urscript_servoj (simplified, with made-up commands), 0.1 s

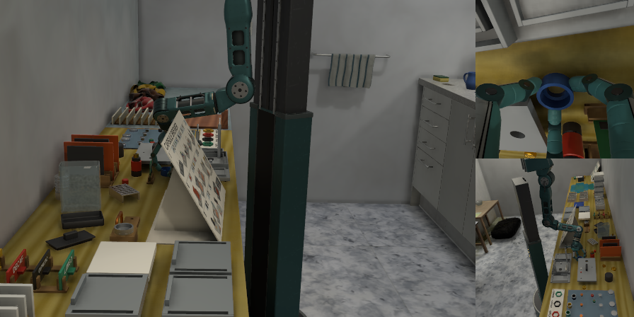R joints 32 -13 92 -39 -94 -51, 214 -187 20, 9 -19 -98, 90 43 0, 38, tips 0 -27 152, 25 14 151, -24 14 151. Torso joints 837. Base. Camera 936 1643 620, -46 -84 -27, -88 47 3
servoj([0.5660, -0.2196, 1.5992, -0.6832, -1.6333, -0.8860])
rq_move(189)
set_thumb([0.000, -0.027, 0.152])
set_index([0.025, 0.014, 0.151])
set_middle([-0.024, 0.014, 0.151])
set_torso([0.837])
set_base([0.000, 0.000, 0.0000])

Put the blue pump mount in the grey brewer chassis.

servoj([0.5659, -0.2243, 1.6226, -0.6841, -1.6474, -0.8974])
rq_move(214)
set_thumb([0.000, -0.001, 0.139])
set_index([-0.006, -0.003, 0.133])
set_middle([0.007, -0.004, 0.132])
set_base([0.000, 0.000, 0.0006])
